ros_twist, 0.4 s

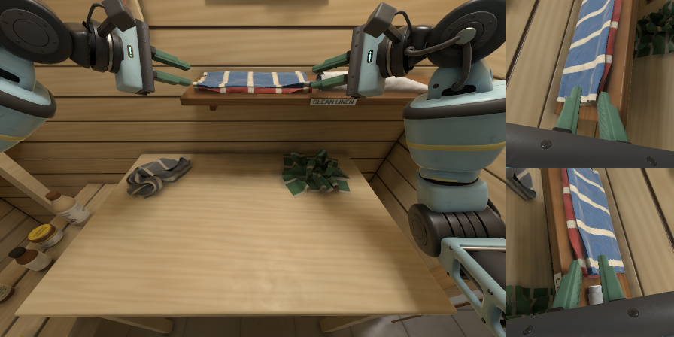R 632 -148 1163, 67 62 -40, 52 -2 85, 22. L 633 152 1168, 66 -63 -41, -53 0 -85, 22. Base. Head 0 42. Camera 216 0 1262, 74 0 -67, 0 -100 0

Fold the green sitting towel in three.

right_twist: {linear: {x: -0.095, y: -0.024, z: 0.002}, angular: {x: 0.00, y: 0.02, z: 0.00}}
right_gripper: {position: 0.024}
left_twist: {linear: {x: -0.079, y: 0.030, z: 0.002}, angular: {x: 0.00, y: -0.01, z: 0.00}}
left_gripper: {position: 0.027}
cmd_vel: {linear: {x: 0.000, y: 0.000}, angular: {z: 0.000}}
head: {pan: 0.00, tilt: 0.00}
